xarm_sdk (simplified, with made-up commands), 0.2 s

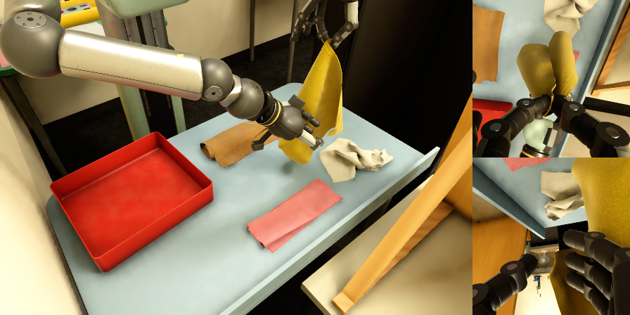R 620 113 205, 20 74 -65, -97 26 0, 26, tips 0 -23 145, 23 20 146, 0 21 146, -23 21 146. L 567 183 402, 7 0 -100, 98 18 7, 0, tips 0 8 146, 23 -77 145, 0 -6 148, -23 -78 145. Base. Camera 984 -375 714, -58 41 -70, 60 80 -2
right.set_servo_cartesian([619.5, 113.3, 204.7, 179.7, 49.6, -105.4])
right.set_gripper_position(176)
right.move_thumb(0.0, -22.8, 144.9)
right.move_index(23.0, 20.5, 146.4)
right.move_middle(0.0, 21.0, 146.4)
right.move_ring(-23.0, 21.0, 146.5)
left.set_servo_cartesian([567.0, 182.6, 402.1, 175.9, 0.7, 100.4])
left.set_gripper_position(0)
left.move_thumb(0.0, 8.0, 145.8)
left.move_index(23.0, -77.0, 144.7)
left.move_middle(0.0, -6.4, 147.7)
left.move_ring(-23.0, -77.6, 145.2)
base.move(0.0, 0.0, 0.0)

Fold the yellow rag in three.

right.set_servo_cartesian([620.9, 117.4, 204.6, 179.7, 49.6, -105.4])
right.set_gripper_position(174)
right.move_thumb(0.0, -22.7, 145.0)
right.move_index(23.0, 21.2, 146.5)
right.move_middle(0.0, 21.4, 146.7)
right.move_ring(-23.0, 21.3, 146.7)
left.set_servo_cartesian([567.0, 182.7, 402.2, 175.9, 0.7, 100.4])
left.move_thumb(0.0, -4.2, 140.2)
left.move_index(23.0, -77.1, 144.7)
left.move_middle(0.0, 11.8, 138.4)
left.move_ring(-23.0, -77.3, 145.4)
